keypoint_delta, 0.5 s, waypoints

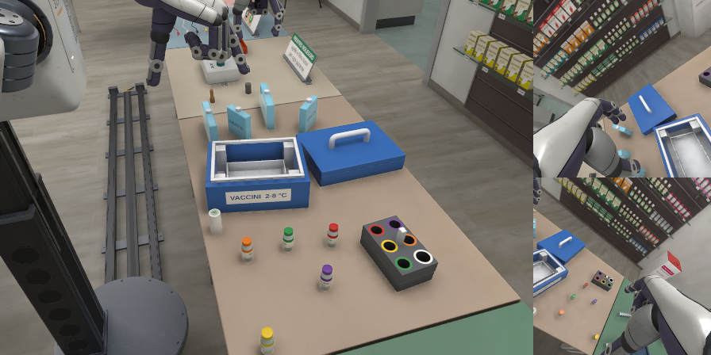R -88 230 496, 0 100 0, 96 0 27, 72, tips 15 -12 123, 15 105 124, 6 44 74, -10 40 67, -21 39 60. L -23 331 915, 0 100 0, -95 0 -32, 68, tips 15 -5 124, 24 -86 125, 6 -89 125, -10 -40 66, -21 -39 59. Base. Camera 728, -1 64 77, 100 1 0

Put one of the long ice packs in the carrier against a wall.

R500500501504500500495500498t500500500i500500501m500500500r500500500l500500500 L471603576526499497472499502t500489500i500511500m500514500r500500500l500500500 B500500500
